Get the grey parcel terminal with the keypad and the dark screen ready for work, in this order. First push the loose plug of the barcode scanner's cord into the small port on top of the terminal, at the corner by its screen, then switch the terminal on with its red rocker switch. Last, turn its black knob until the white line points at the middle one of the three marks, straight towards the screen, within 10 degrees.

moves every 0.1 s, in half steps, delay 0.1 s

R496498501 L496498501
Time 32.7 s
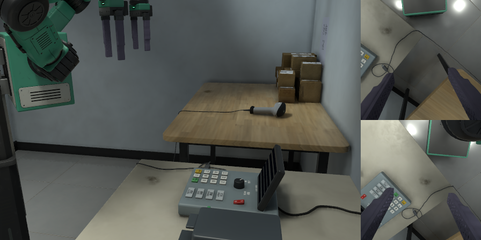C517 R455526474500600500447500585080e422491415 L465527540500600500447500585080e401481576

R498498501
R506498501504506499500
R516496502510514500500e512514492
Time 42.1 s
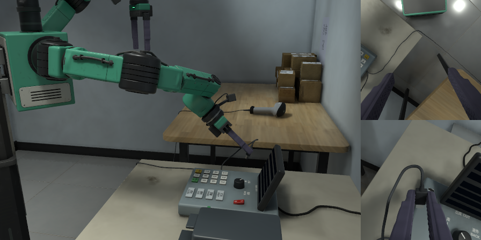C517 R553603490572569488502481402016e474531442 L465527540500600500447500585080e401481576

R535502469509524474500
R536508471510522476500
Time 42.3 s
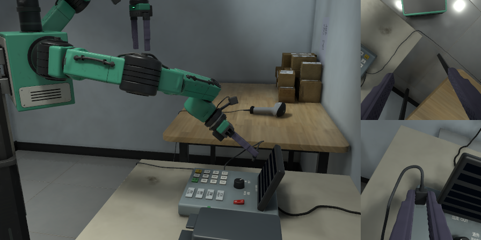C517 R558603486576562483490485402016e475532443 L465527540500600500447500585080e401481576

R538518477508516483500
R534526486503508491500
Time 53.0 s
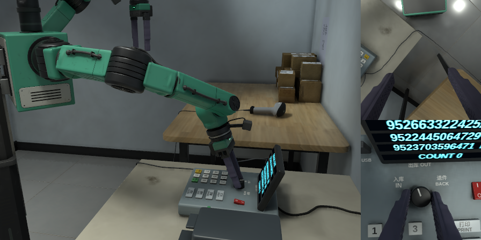C517 R540617465535593486463500407031e469528432 L465527540500600500447500585080e401481576

R497498499500538500500
R497498499498536501500
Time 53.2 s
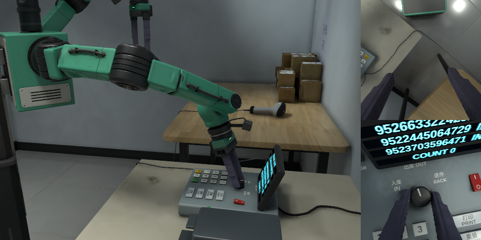C517 R540617465532593482450501414031e471527435 L465527540500600500447500585080e401481576

R497498499497522499500
hold
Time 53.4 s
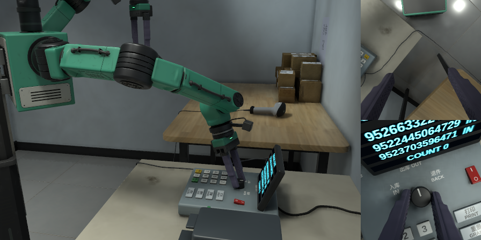C517 R540617465529593477438500421031e473527439 L465527540500600500447500585080e401481576

R497498499500500500500
hold
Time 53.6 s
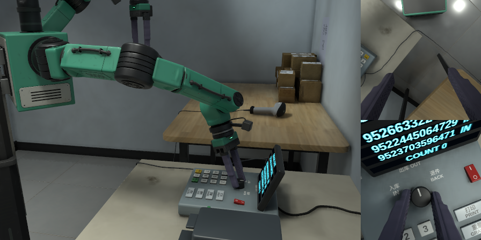C517 R540617465529593477438500421031e473527439 L465527540500600500447500585080e401481576

R497498499500500500519
hold
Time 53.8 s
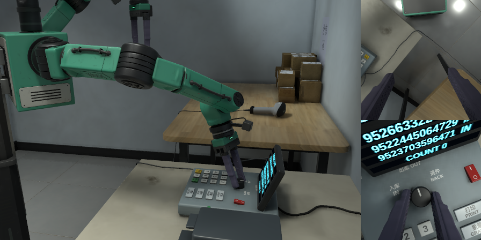C517 R540617465529593477438500421031e473527439 L465527540500600500447500585080e401481576

hold
hold
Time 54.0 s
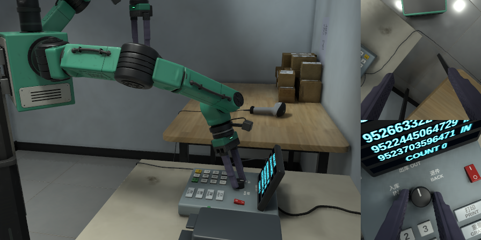C517 R540617465529593477438500421048e473527439 L465527540500600500447500585080e401481576

R497494502
R488470508
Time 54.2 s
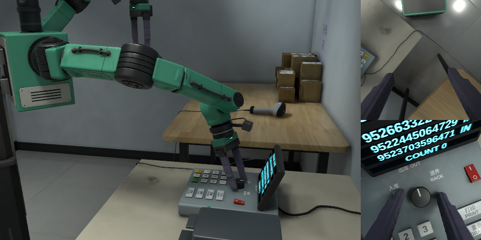C517 R540617465529593477438500421050e473527439 L465527540500600500447500585080e401481576

R480444513500500500516
R472422519
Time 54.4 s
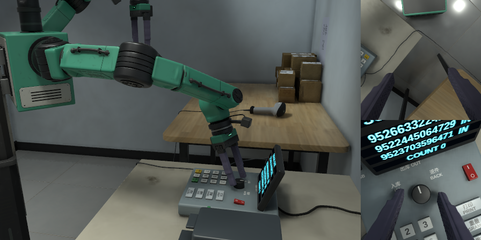C517 R539613466529593477438500421063e473526438 L465527540500600500447500585080e401481576

R470408523500500500515
R467402522
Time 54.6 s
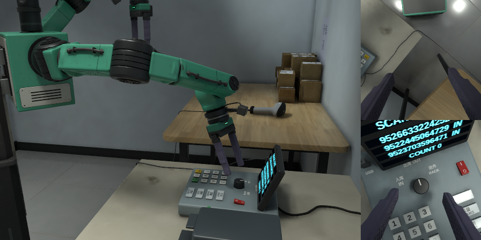C517 R536604468530593477439500421078e471524435 L465527540500600500447500585080e401481576

R469410521
R478444515
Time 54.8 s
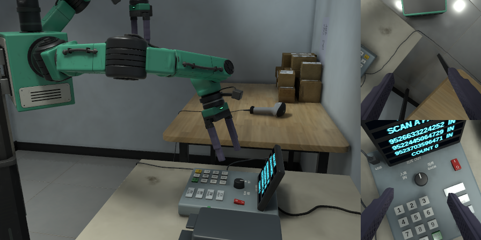C517 R533594471530593477439501421080e469521432 L465527540500600500447500585080e401481576

hold
hold
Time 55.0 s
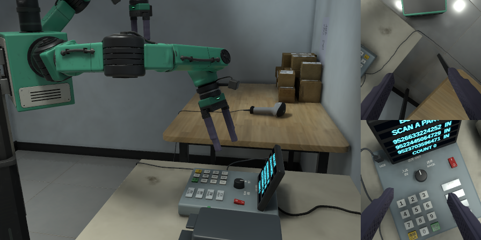C517 R531590472530593477439500421080e468520431 L465527540500600500447500585080e401481576

R497498499
hold
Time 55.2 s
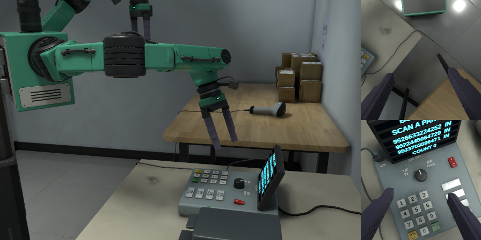C517 R532590472529593477438500421080e468520431 L465527540500600500447500585080e401481575

hold
hold
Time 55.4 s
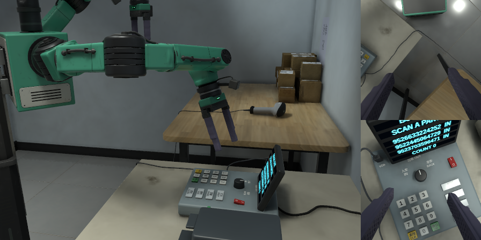C517 R531590472529593477438500421080e468520431 L465527540500600500447500585080e401481576

hold
hold
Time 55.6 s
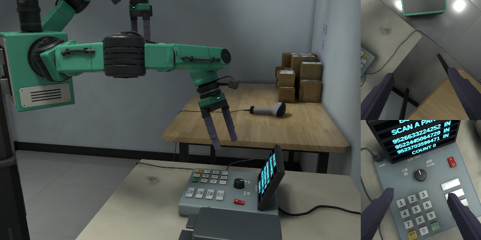C517 R531590472529593477438500421080e468520431 L465527540500600500447500585080e401481576

hold
hold
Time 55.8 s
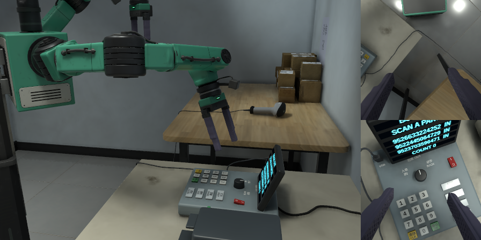C517 R531590472529593477438500421080e468520431 L465527540500600500447500585080e401481576

hold
hold
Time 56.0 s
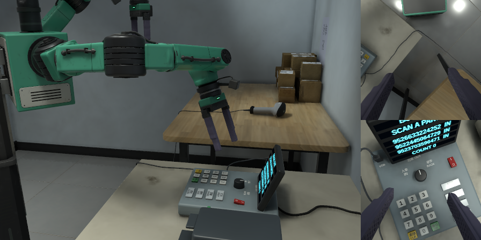C517 R531590472529593477438500421080e468520431 L465527540500600500447500585080e401481576

hold
hold
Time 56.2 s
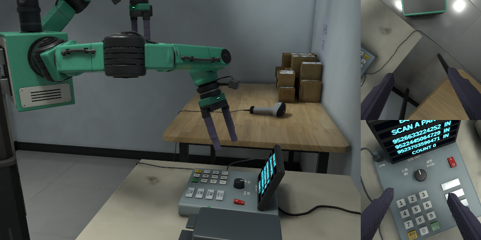C517 R531590472529593477438500421080e468520431 L465527540500600500447500585080e401481576

done
